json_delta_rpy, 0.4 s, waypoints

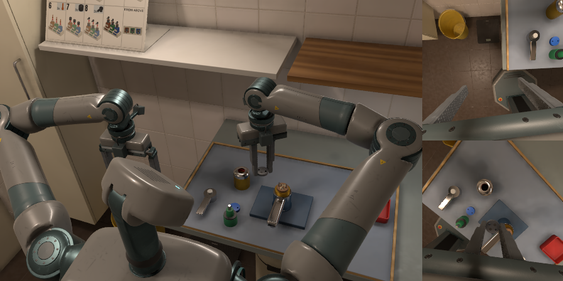R 538 -117 160, 0 -1 -100, 48 -87 0, 33. L 401 227 175, 0 0 -100, 0 -100 0, 128. Camera -311 -288 965, 73 28 -62, 29 -95 -8

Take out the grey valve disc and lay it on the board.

{"right": {"position": {"x": 6.7, "y": 70.0, "z": -83.0}, "rotation": {"roll": 0.4, "pitch": -0.2, "yaw": 0.0}, "grip": 0.18}, "left": {"position": {"x": 0.2, "y": 0.2, "z": -0.2}}}
